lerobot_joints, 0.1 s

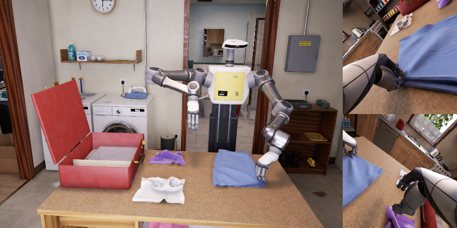R joints 73 74 -82 128 46 -67 85, 622 -250 241, 0 0 -100, 100 -3 0, 49, tips 13 18 134, 25 84 136, 7 84 135, -11 84 131. L joints 62 23 -55 48 80 -49 -31, 817 114 26, 2 2 -100, -57 82 0, 0, tips 19 -53 131, 27 -62 136, 7 -58 134, -11 -54 131. Torso joints 764. Base. Camera 2144 -264 729, -96 -8 -27, -9 100 1
{"right_j1.pos": 73.4, "right_j2.pos": 74.0, "right_j3.pos": -81.9, "right_j4.pos": 128.4, "right_j5.pos": 46.1, "right_j6.pos": -66.9, "right_j7.pos": 85.1, "right_grip.pos": 48, "right_thumb_x.pos": 13.3, "right_thumb_y.pos": 18.3, "right_thumb_z.pos": 134.2, "right_index_x.pos": 24.9, "right_index_y.pos": 83.7, "right_index_z.pos": 135.6, "right_middle_x.pos": 6.6, "right_middle_y.pos": 83.9, "right_middle_z.pos": 135.5, "right_ring_x.pos": -11.2, "right_ring_y.pos": 84.2, "right_ring_z.pos": 131.1, "left_j1.pos": 61.8, "left_j2.pos": 23.5, "left_j3.pos": -55.2, "left_j4.pos": 48.0, "left_j5.pos": 80.3, "left_j6.pos": -48.6, "left_j7.pos": -31.4, "left_grip.pos": 0, "left_thumb_x.pos": 19.2, "left_thumb_y.pos": -52.9, "left_thumb_z.pos": 130.8, "left_index_x.pos": 27.0, "left_index_y.pos": -62.3, "left_index_z.pos": 135.9, "left_middle_x.pos": 6.8, "left_middle_y.pos": -57.8, "left_middle_z.pos": 133.7, "left_ring_x.pos": -10.9, "left_ring_y.pos": -54.5, "left_ring_z.pos": 131.3, "t1.pos": 764.1, "forward.pos": 0.0, "left.pos": 0.0, "turn_left.pos": 0.0}

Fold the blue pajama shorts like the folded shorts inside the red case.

{"right_j1.pos": 73.4, "right_j2.pos": 74.0, "right_j3.pos": -81.9, "right_j4.pos": 128.4, "right_j5.pos": 46.1, "right_j6.pos": -66.9, "right_j7.pos": 85.1, "right_grip.pos": 48, "right_thumb_x.pos": 13.6, "right_thumb_y.pos": 18.5, "right_thumb_z.pos": 134.2, "right_index_x.pos": 24.9, "right_index_y.pos": 83.8, "right_index_z.pos": 135.6, "right_middle_x.pos": 6.6, "right_middle_y.pos": 83.9, "right_middle_z.pos": 135.4, "right_ring_x.pos": -11.3, "right_ring_y.pos": 84.4, "right_ring_z.pos": 131.2, "left_j1.pos": 61.8, "left_j2.pos": 23.4, "left_j3.pos": -55.2, "left_j4.pos": 47.9, "left_j5.pos": 80.3, "left_j6.pos": -48.5, "left_j7.pos": -31.5, "left_grip.pos": 0, "left_thumb_x.pos": 17.7, "left_thumb_y.pos": -49.4, "left_thumb_z.pos": 129.3, "left_index_x.pos": 24.1, "left_index_y.pos": -58.8, "left_index_z.pos": 132.9, "left_middle_x.pos": 6.2, "left_middle_y.pos": -63.3, "left_middle_z.pos": 133.7, "left_ring_x.pos": -11.4, "left_ring_y.pos": -66.1, "left_ring_z.pos": 132.3, "t1.pos": 764.1, "forward.pos": 0.0, "left.pos": 0.0, "turn_left.pos": 0.0}
